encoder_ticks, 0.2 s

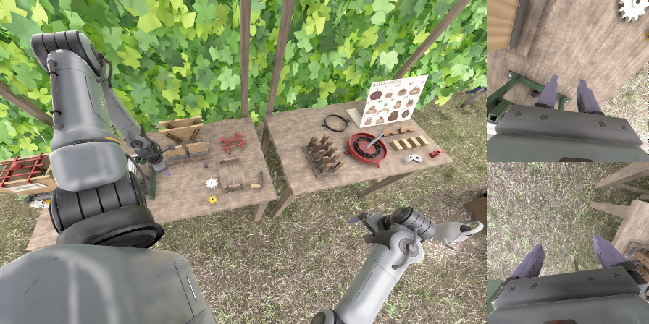R joints 39 -7 -8 63 -2 -102 12, 628 -132 223, 0 0 -100, 0 100 0, 94. L joints -23 109 -70 109 5 -1 -84, 64 601 134, 0 0 -100, -1 -100 0, 38. Torso joints 638. Base. Head 57 60. Camera 196 56 904, 27 42 -87, 84 -54 0
2489,1969,1955,2760,2029,889,2188,94,1785,3292,1247,3289,2100,2034,1087,38,638,0,0,2048,2699,2733

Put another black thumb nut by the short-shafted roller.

2489,1969,1956,2760,2029,889,2188,94,1805,3236,1346,3242,1979,2033,1124,42,638,0,0,2048,2699,2733
